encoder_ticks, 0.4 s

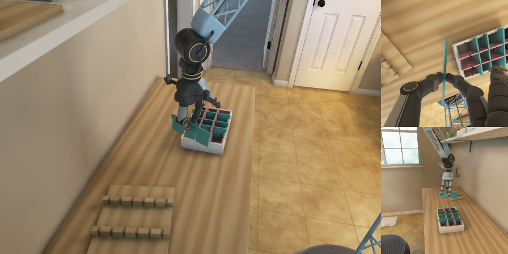R joints 45 62 35 98 119 -41 -29, 699 -254 184, -1 -8 -100, -57 -82 7, 0, tips 0 -12 175, 30 111 168, 0 10 177, -30 125 156. Torso joints 805. Base. Camera 689 547 757, 1 -80 -60, -100 -3 2
2562,2759,2447,3161,3399,1585,1716,0,0,-12,175,30,111,168,0,10,177,-30,125,156,805,0,0,2048

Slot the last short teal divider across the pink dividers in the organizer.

2664,2767,2453,3190,3323,1621,1498,0,0,4,167,30,111,168,0,-15,163,-30,125,156,805,0,0,2048
